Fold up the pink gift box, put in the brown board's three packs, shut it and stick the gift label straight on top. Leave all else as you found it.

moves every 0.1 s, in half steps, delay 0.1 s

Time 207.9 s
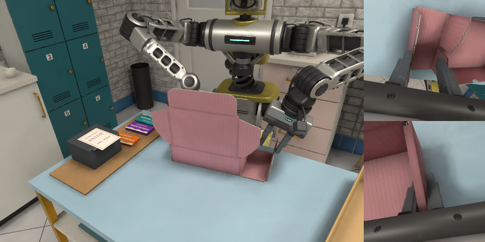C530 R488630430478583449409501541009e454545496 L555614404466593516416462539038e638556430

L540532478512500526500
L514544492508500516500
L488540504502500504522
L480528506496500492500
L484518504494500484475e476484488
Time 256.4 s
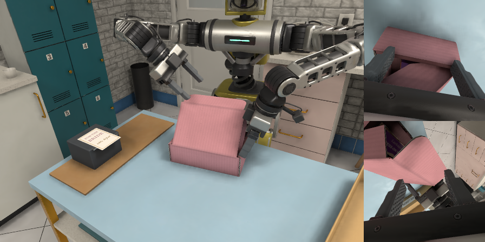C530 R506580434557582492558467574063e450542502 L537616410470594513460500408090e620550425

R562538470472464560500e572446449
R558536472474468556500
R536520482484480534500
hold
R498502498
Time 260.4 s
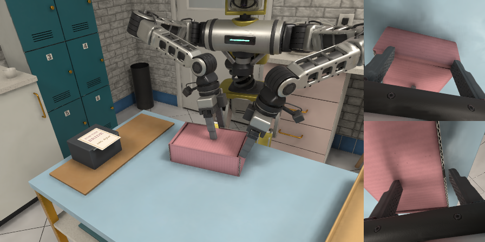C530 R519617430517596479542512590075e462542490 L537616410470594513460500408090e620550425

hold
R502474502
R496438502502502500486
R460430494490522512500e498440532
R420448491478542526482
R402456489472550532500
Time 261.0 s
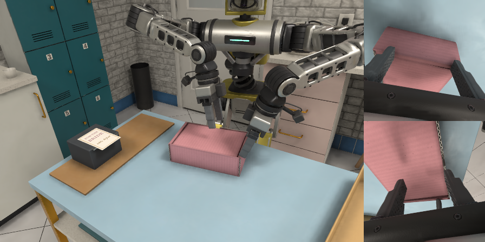C530 R516607430511596475547517586061e461535494 L537616410470594513460500408090e620550425

R398458489470552532491
R396464487468554534500
R394474487468554536497
R392484487468556536500
R390490487468558536497e514512474
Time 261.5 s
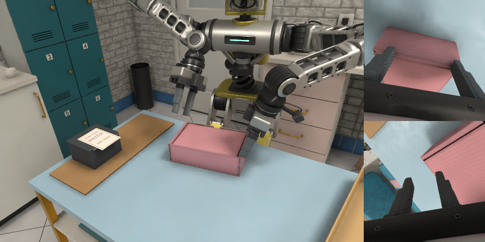C530 R484595427458578454570560539036e466520501 L537616410470594513460500408090e620550425

R390492487468558538500e492548462
R388496487466558538497e490564458
R388496487466558538500e502562456
R398496489470554536500e504562460
R440500492482532522500
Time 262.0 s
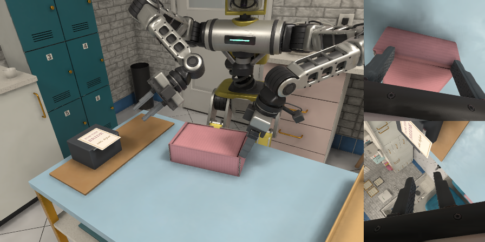C530 R457592425417546467552584486030e465531493 L537616410470594513460500408090e620550425

R480504496
R498502498500502502500
hold
R498510496
R492534494504500502500
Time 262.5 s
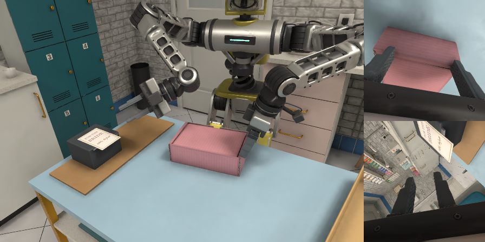C530 R449592424409535477540587471030e466536489 L537616410470594513460500408090e620550425

R484558494506500506503
R480568494506498508500
R480566492506498508497e500552482
R476554490508500512500e500554484
R472540490510500514497e500548488
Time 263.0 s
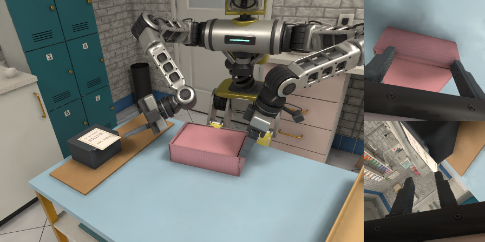C530 R445605423407531478536590475031e466546485 L537616410470594513460500408090e620550425

R466526490508500510500
R466516490e486522506
R478506494
hold
hold
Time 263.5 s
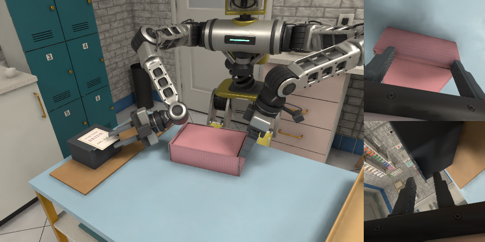C530 R437612421405525479529594480028e464555484 L537616410470594513460500408090e620550425

R500502498500500500490
hold
hold
hold
R500504496500500500491
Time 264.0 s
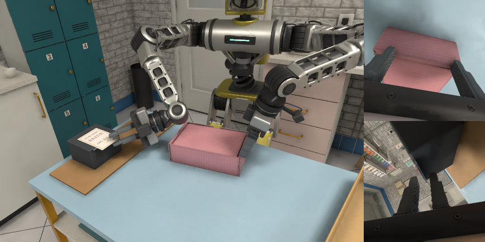C530 R437611421405525479529594480018e464555484 L537616410470594513460500408090e620550425

hold
hold
R500502498500500500492
hold
L504530500
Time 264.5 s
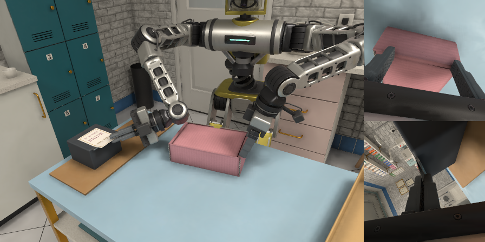C530 R437609421405523480527594479000e465554484 L537616410469594513460500408090e620550425

R500520498502498494500
hold
hold
R512510490500498492500
R526498480498498490500
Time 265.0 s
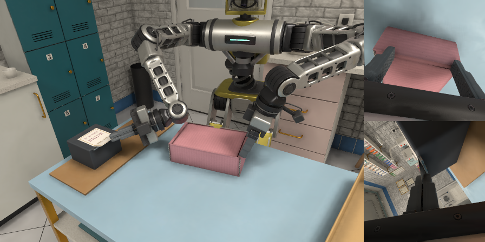C530 R437609421405523480527594480000e465554484 L537616410470594513460500408090e620550425

R540478470494498488500
R546456470494500488500
R542448478492494484500
R548446484492484482500 L504526500
R562442496490470476500 L504498500
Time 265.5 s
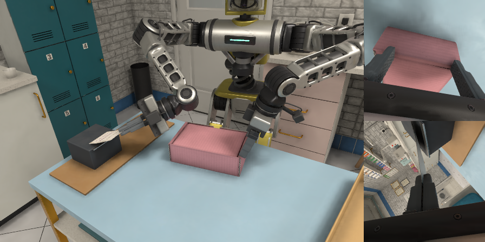C530 R448599415409532474539589476000e467548484 L537616410470594513460500408090e620550425

R574438505490456472500 L500468500498496494487
R576436513490448472500 L490444498496480494500
R576442517490446476500 L482440494496464492480
R568468516494442486500 L474450488498446488500
R560492516498438498500e456490564 L468456486498434488490
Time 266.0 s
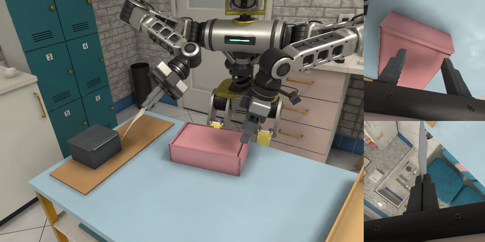C530 R470583418444547432566575496000e453533504 L534604408475597504485501401057e616541427

R556502516500438502500e460500560 L464466492498428490500
R556502516500438502500e460508560 L462476498498426496496
R556504516500438502500e460514560 L460486502498426500500
R556504518498438504500e464518556 L458490508498428502496
R556512518496440506500e466536544 L458492510498428504500
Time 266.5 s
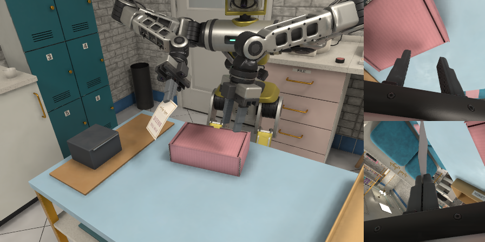C530 R484583422486545412557576530000e444534517 L524597408481598489546499411039e605533430

R558520516492444508500e464562532 L458494508496426504496
R560530516484448512500e468582518 L458494508496426504500e434470528
R560538518480452514500e474592510 L460492508498432504500e436476530
R556538518480458514500e480608510 L476496506500458504500
R550534516482464512500e486614514 L492500502500486502500e490496506
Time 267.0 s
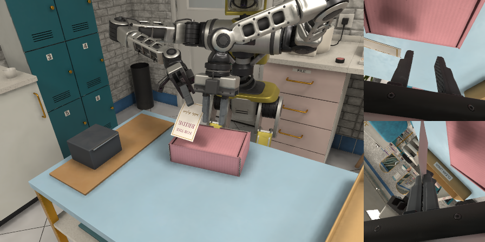C530 R501591428528534411526587542000e435558526 L513595410490597476592499460034e587524437

R544522512484470508500e496588512 Le498500500
R518510504492486504500e500544506
Re500508502
hold
hold
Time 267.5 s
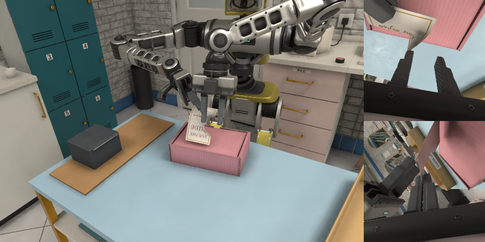C530 R507594429539530413517591538000e434569527 L512595410489597476592500460035e587524437

R498496500500500500500 L510494498
R498488498e500502502 L518488496
R500484498 L520484496
R500486500 L520484496
R500486500 L520482492
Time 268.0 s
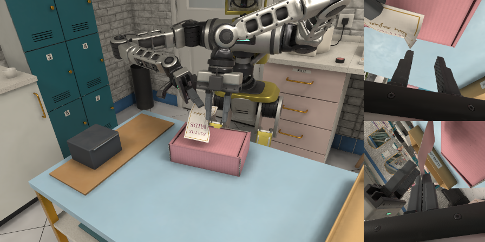C530 R507592429539530413517591538000e434569527 L516592410489597476592500460035e590523437

R500486500e500504502 L522480488
Re500508502 L522478486
R500498500 L520480488
L512488492
hold
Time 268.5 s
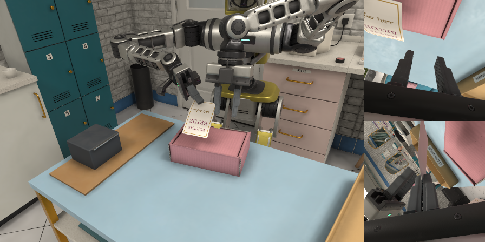C530 R507589429539530413517591538000e434568528 L522587406489597476592500460035e596521437

hold
hold
hold
hold
R500500502
hold
